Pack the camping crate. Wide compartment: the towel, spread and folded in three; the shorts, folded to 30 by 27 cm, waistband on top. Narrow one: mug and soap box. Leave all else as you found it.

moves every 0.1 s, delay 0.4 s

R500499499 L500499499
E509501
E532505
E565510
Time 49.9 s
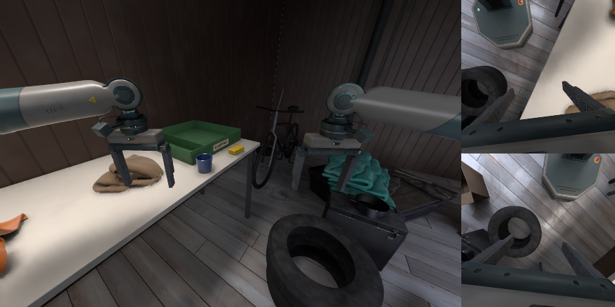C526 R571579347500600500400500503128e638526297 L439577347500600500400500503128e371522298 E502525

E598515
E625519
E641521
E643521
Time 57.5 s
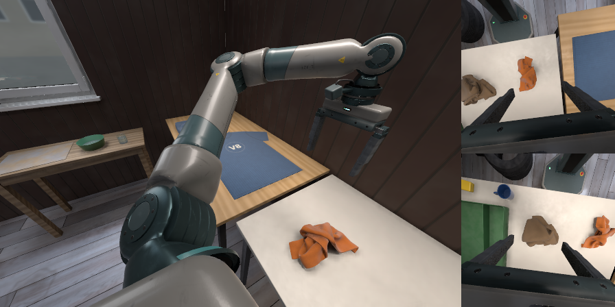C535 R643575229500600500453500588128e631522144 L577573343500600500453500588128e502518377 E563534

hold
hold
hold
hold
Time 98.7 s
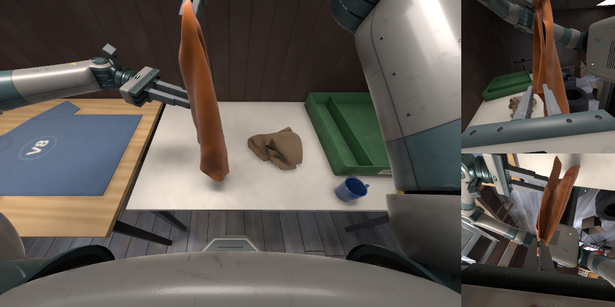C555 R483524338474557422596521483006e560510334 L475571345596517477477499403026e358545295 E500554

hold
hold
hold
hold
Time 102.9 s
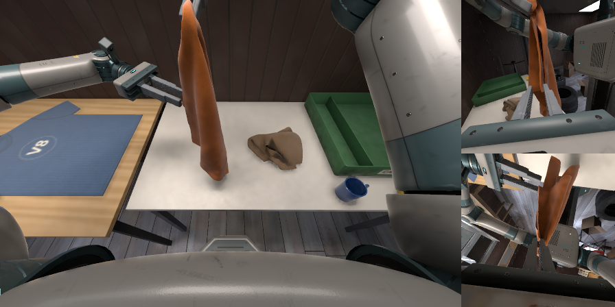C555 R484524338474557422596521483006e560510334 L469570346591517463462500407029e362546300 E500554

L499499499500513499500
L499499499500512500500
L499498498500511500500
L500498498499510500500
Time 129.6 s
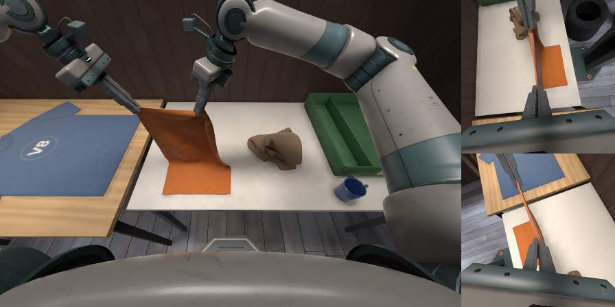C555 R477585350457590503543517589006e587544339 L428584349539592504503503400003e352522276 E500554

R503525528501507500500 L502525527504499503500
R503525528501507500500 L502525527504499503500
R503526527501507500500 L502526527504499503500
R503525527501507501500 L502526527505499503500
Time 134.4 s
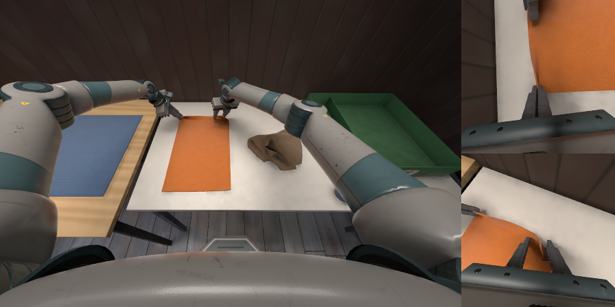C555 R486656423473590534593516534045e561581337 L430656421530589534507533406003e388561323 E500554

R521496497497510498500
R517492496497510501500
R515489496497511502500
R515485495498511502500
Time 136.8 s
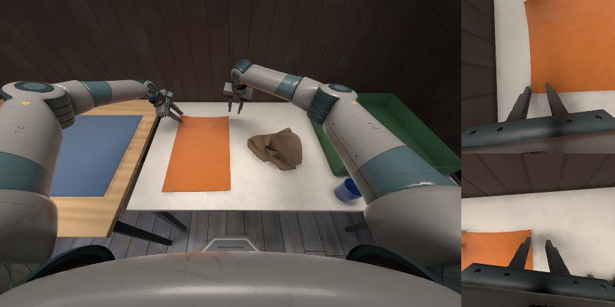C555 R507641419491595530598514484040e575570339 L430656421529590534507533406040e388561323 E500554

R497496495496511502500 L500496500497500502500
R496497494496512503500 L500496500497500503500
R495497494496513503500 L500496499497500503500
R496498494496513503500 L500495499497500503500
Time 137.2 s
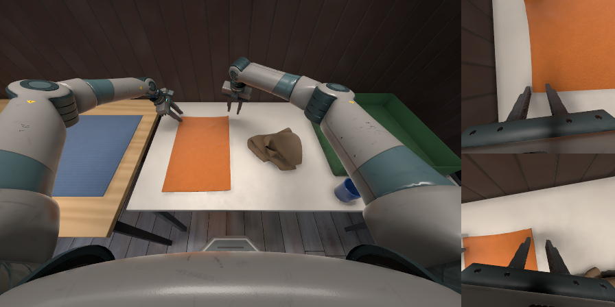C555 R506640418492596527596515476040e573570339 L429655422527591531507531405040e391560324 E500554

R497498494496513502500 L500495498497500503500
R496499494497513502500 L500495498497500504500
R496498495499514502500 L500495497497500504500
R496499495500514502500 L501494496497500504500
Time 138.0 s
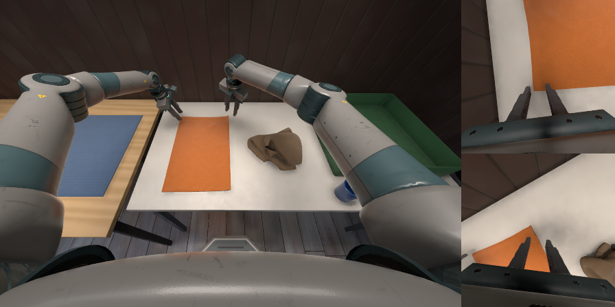C555 R503639415494598521582517445040e568570340 L429653422521595524505523403040e397559328 E500554

R497499495499514502500 L502492494497500504500
R497499495499514502500e492499500 L501491493497500504500
R496499496500514502500 L501490492497500504500
R496498496500513502500 L502490491497500504500e510491505
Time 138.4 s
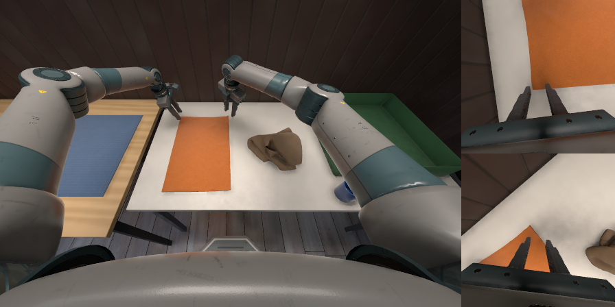C555 R502639414495598522572519434040e567570340 L429652421517596521504520402040e399556329 E500554

R496499496500513502500 L502489491498500504500
R497499496500514502500 L502488491498500504500
R497498496500514502500 L502488490497500504500
R497498496499514502500 L502488490497499504500
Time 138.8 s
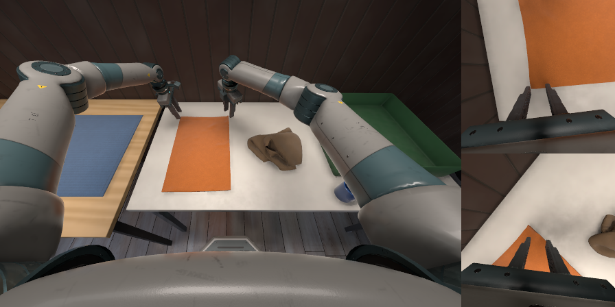C555 R500639412496598521558520421040e565570340 L429649419511598517503516401040e400553330 E500554

R497499496499513502500 L503489489497500504500
R498499496499512502500 L503489490497500504500
R498499496500511501500 L503490490
R498499497500510501500 L503491490498500503500
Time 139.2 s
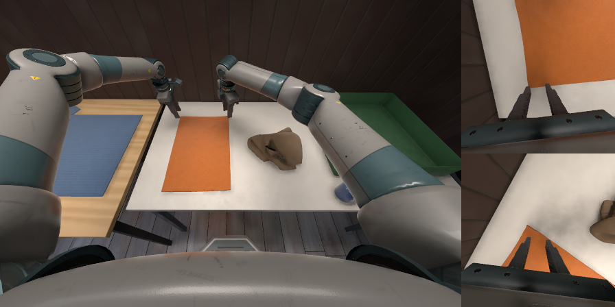C555 R498638412498598522544521412040e564570340 L429645417507599514503514401040e401547330 E500554

R497499497500509501500 L502491491498500503500
R498499497500508501500 L501491492498500503500
R499499498500506501500 L502492492
R500499498500504501500
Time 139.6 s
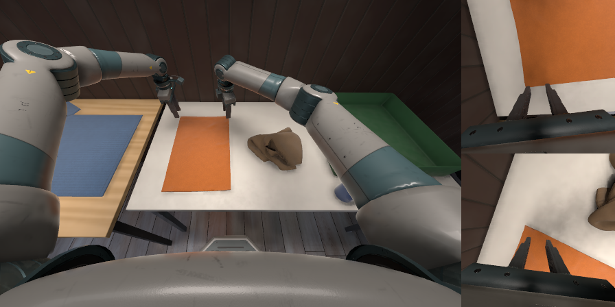C555 R497639411499598521530520407040e562571339 L430642413503599511502511401040e402544330 E500554

hold
L501498498
hold
hold
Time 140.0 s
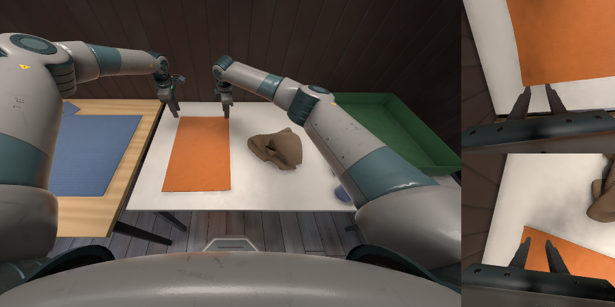C555 R496639410500598521522520405040e561571339 L430639411500600509502509400040e402541330 E500554

B503500500
B511500500
B523500500
L501501501499500501500 B533500500
B538500500
B538500500
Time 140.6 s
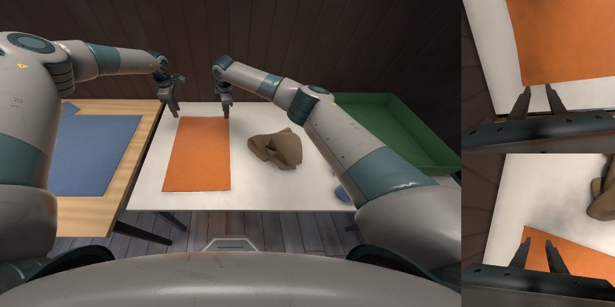C555 R496638410500598521520521404040e561571340 L430639411500600509502509400040e402540330 E500554

B533500500
B523500500
B511500500
hold
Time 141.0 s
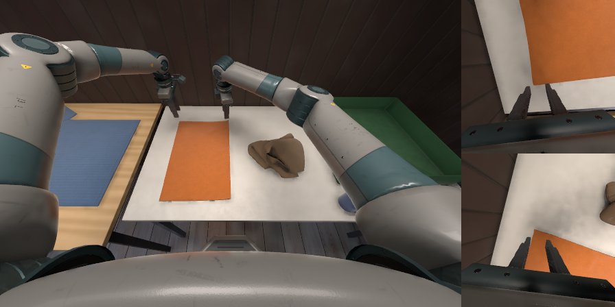C555 R496639411500598521520520404040e560572339 L431639411500600508502508400040e403541331 E500554

hold
hold
hold
hold
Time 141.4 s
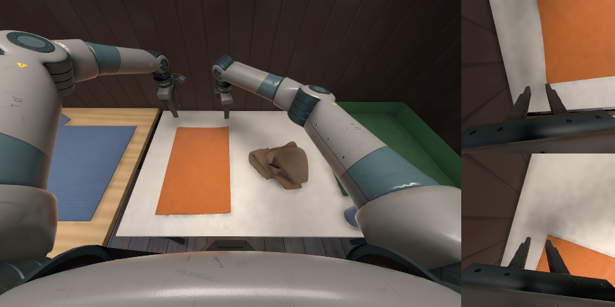C555 R496639409500598520520520404040e561571338 L430639410499600508502508400040e402540328 E500554

hold
hold
hold
hold
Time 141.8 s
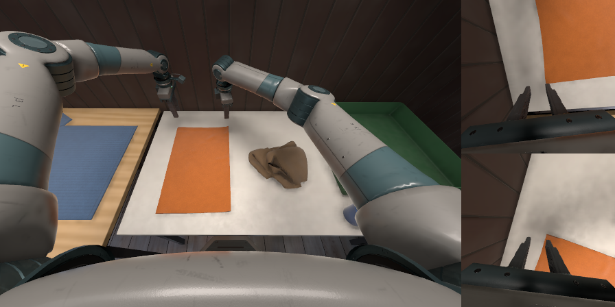C555 R496638410500598521520521404040e561571340 L430638411499600508502508400040e402541331 E500554

hold
R500503494498501500500 L502502493
R499507489497503500500 L502506486499500500500
R499511483495505501500 L503511479498500500500
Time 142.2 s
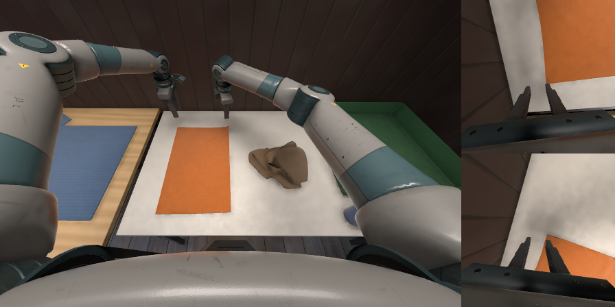C555 R496639410500598521520520404040e561571339 L430639411499600508502508400040e402540330 E500554

R498515481494506501500 L503515477497500500500e493512498
R499518481492506501500 L503518477497500500500e492517498
R499520482492507501500 L503520479497500500500e493519498
R499521485492507501500 L503521482497499500500e498517500
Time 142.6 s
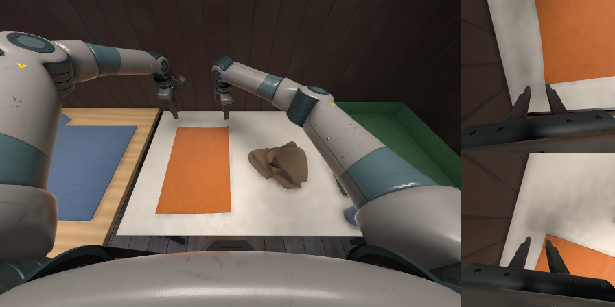C555 R496640409500598519519519404040e560572339 L431640409499600508502508400040e401540329 E500554

R498522487492507501500 L503522485497499500500
R499522490493506500500 L502521490497500500500
R500522493494505500500 L501522493497500499500
R501521495496503500500 L501520496
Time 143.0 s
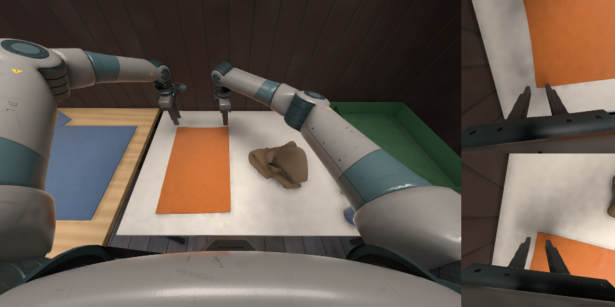C555 R495646403500599511512511401040e559576338 L431646402499600505502505400040e397543328 E500554

R501517498 L501517497
R501510498 L501510499
R501504498
hold
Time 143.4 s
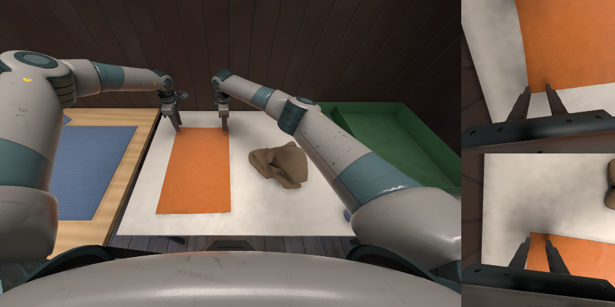C555 R495654400500600502504502400040e554580337 L432654398500600501503501400040e398548329 E500554

hold
hold
R501500499 L501500499
R501501499 L501501498
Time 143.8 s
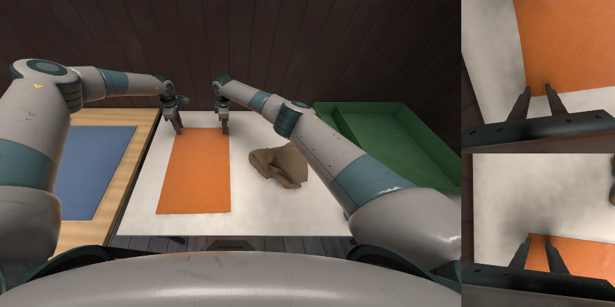C555 R495659399500600500503500400040e552582336 L432659398501600500503500400040e398552329 E500554

L501502498
R501501499
R501502499
L501502499
hold
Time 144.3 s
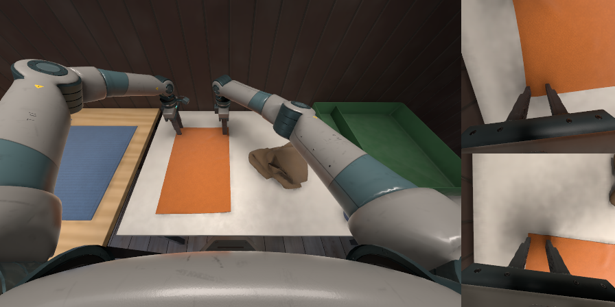C555 R495659399500600500503500400040e552582336 L432659398500600500503500400040e398552329 E500554

hold
R501502499500500500490 L501502499500500501490
R501502499500500500490 L501502499500500501490
R501502499500500500490 L501502499500500500490
R501502499500500500490 L500502499500500500490
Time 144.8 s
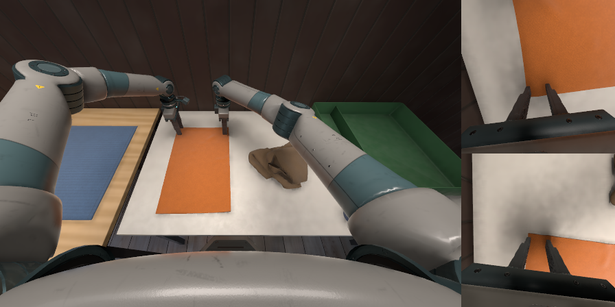C555 R495659400500600500503500400040e551582336 L432659398500600500503500400040e399553329 E500554

R501502498500500500490 L500501499500500500490
R501502498500500500490 L500502499500500500490
R501502499500500501490 L500502498500500500494
R501502499500500501495 L500502498500500500495
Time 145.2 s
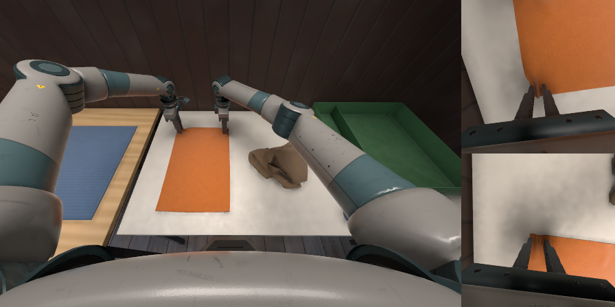C555 R494659400500600500503500400020e551582336 L432659398500600500503500400020e399553330 E500554

R501502499500500500495
hold
hold
L500502498500500500490
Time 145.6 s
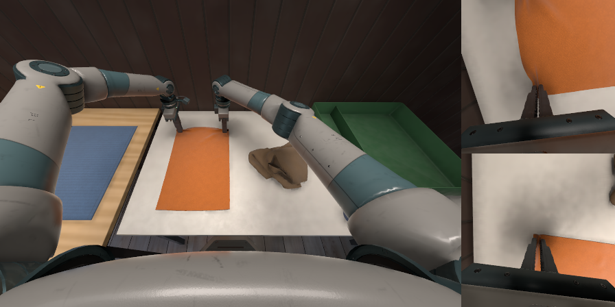C555 R494659400500600500503500400005e551582336 L432659398500600500503500400005e399553330 E500554

R502502498500500500490
hold
hold
hold
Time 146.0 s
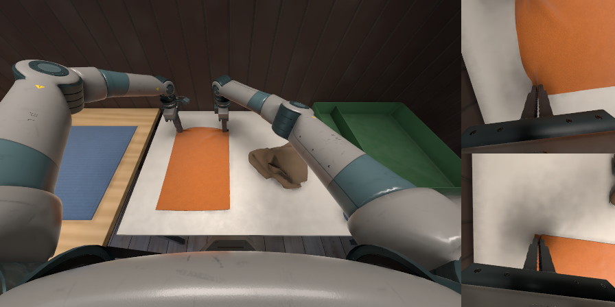C555 R494659400500600500503500400005e551582336 L432659398500600500503500400005e399552329 E500554

hold
hold
hold
hold
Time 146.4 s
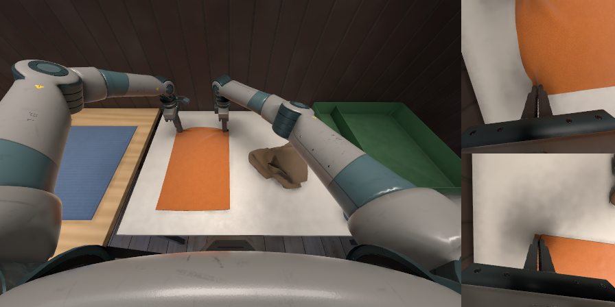C555 R494659400500600500503500400004e551582336 L432659398500600501503501400004e398552329 E500554

hold
R501503498
hold
R501502498
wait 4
R502498497501500501500 L500498497
R502493495502500501500 L500492495501500500500
R502487493502500500500 L500487493502500500500
R501482492502500500500 L501482491503500500500
R501479491503500500500 L500479489503500500500
R501479489503500500500 L500478489503500499500
R502478487504500500500 L501478487504500499500
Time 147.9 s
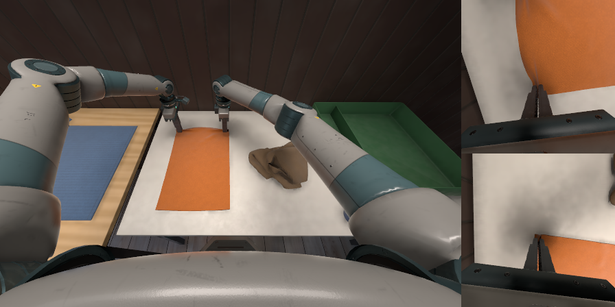C555 R495658399500600501503501400004e553582336 L432658397500600501503501400004e398552328 E500554

R501477485505500500500 L501477485505500499500
R501476482506500500500 L501476482506500499500
R501476479506500501500 L501476479506500499500e476487483
R502478477506500501500 L501477477506500499500e474492481
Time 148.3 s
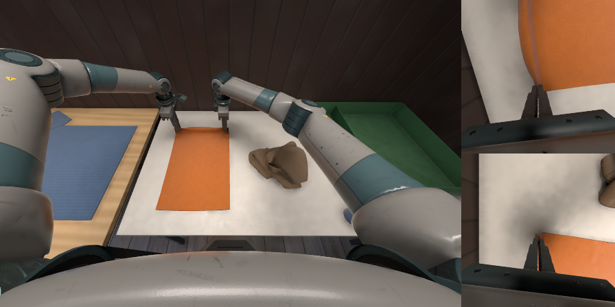C555 R495653396500600504503504400004e559581337 L432652394501600504503504400004e393546326 E500554

R502480476506500500500 L502480476507500498500e473496480
R501484474507500500500 L501483475507500498500e476495481
R501486474507500500500 L501486474507500498500e478493481
R501489471507500500500 L501488472508500499500
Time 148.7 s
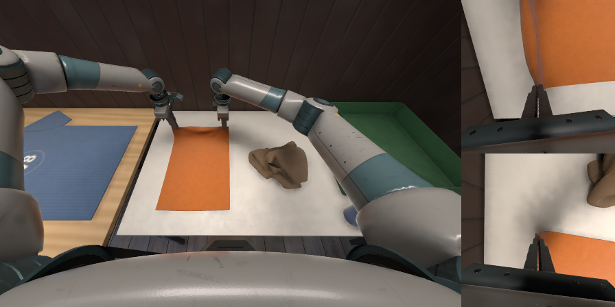C555 R495645391500599511502511401004e567580337 L432645389502599511503511401004e385539320 E500554

R502490471508500500500 L502490470508500499500
R501492470508500500500 L501492469508500499500
R501494470508500500500e510502498 L501495469507500498500e478508479
R501498470507500500500 L501498470507500498500e476516478
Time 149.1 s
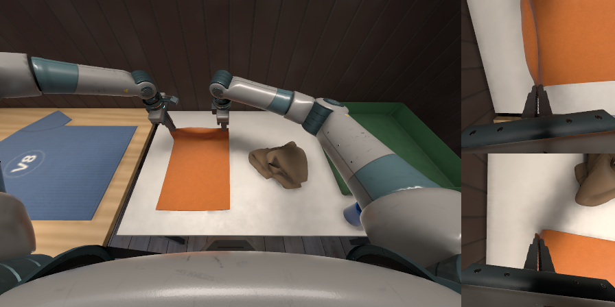C555 R495638381499598521502521402004e574580337 L432638380504598520503520402004e376536313 E500554

R501501470507500500500 L502501471507500498500
R501505471507500500500 L502505471508500499500
R502509471507500500500 L502508471508500499500
R502511472507500500500 L501510471508500499500
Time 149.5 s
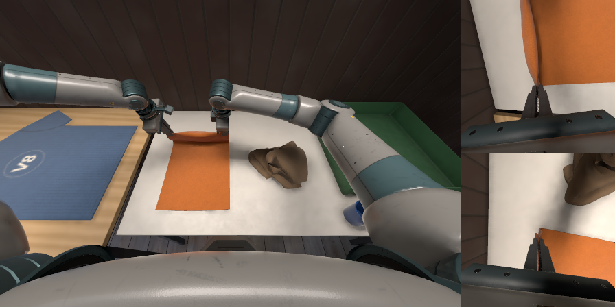C555 R495636371499595530502530405004e579581337 L433636370505595530504529404004e367535305 E500554

R502513472507500500500 L501512472507500499500
R501514473507500500500 L501514474507500499500
R501516474507500500500 L502515475507500499500
R501516477506500500500 L502516477506500498500
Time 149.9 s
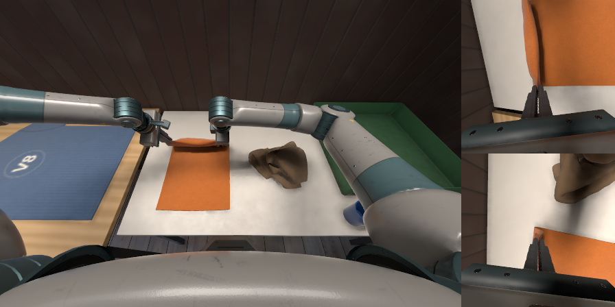C555 R496638362499592538502538408004e581584335 L433638360506592538504538408004e361542298 E500554

R501518479505500500500 L502516478505500498500
R501517481505500500500 L501517481505500499500e492526487
R501517483504500500500 L501517483505500500500e494527489
R501516485504500500500 L501516485504500500500e496524491
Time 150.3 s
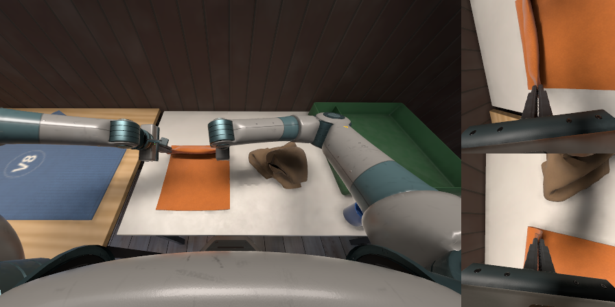C555 R496643353499589545502545411004e581589334 L433644351507589545504545411004e356549293 E500554

R501515487503500500500 L501515487504500499500e498516494
R501514489503500500500 L501513490e499514495
R501512492 L501512491e500511497
R501508494502500500500 L501507494502500500500e501508499
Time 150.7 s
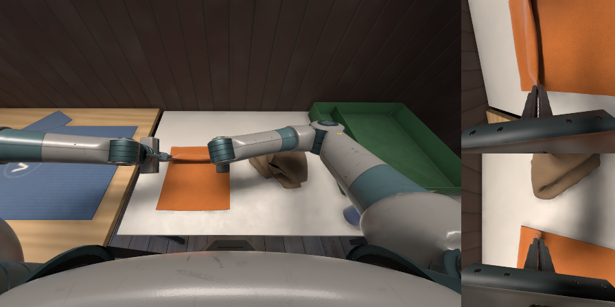C555 R496650347499587550502550414004e580595331 L433650345508586550505550413004e354557288 E500554

hold
hold
hold
hold
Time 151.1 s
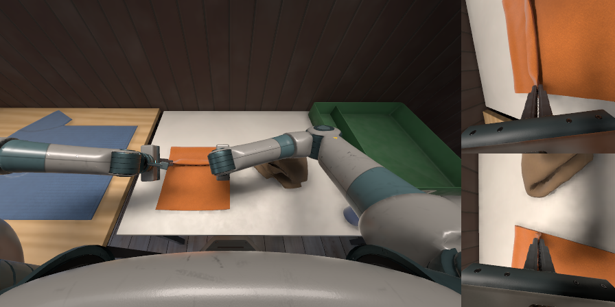C555 R496654343499585553503553415004e579599330 L434654341509585552506552415004e353562286 E500554

hold
hold
L500499500
hold
L500499500500500500500
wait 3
R501497494498500500526 L501498494498500501526
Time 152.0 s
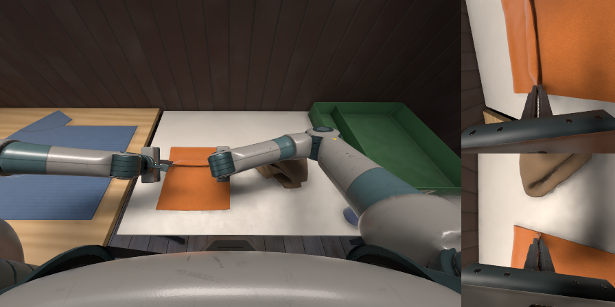C555 R496655343499585553502553415004e579600329 L433655341509584553506553415004e353563286 E500554

R502496489495500500500 L500497489496500501500
R501496483493500500500 L501497483493500501500
R501497479491500500500e499492504 L500497479491500502500
R501498475490500500500e498484508 L501498476490500502500
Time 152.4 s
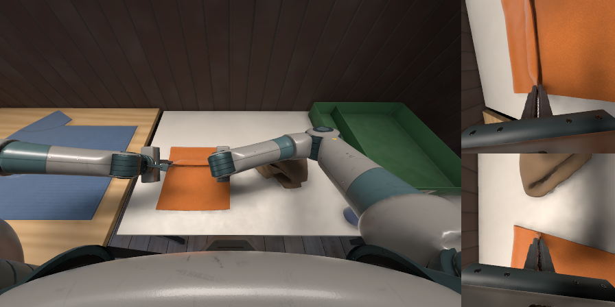C555 R496655343499585553502553415004e579600329 L433655341509584553506553415004e353563286 E500554

R501498475489500500500e497478511 L501498474489500502500
R501498475488500500500e499478511 L502497474488500502500
R501496476488500500500e500484508 L501496476488500503500
R502494477488500500500e501491504 L501495478488500503500
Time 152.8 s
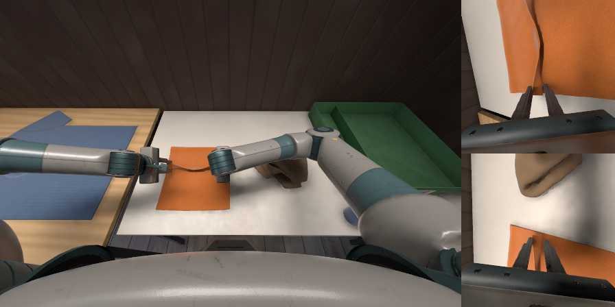C555 R497654338499588547502547412030e579600329 L433654337508588547505547412030e353561286 E500554

R502494478488500500500e502497501 L502494478488500503500
R501492480487500500500e502497501 L502492479488500502500
R501491481488500500500e502489504 L502491480488500502500
R501490483488500500500e501483506 L501490483488500502500
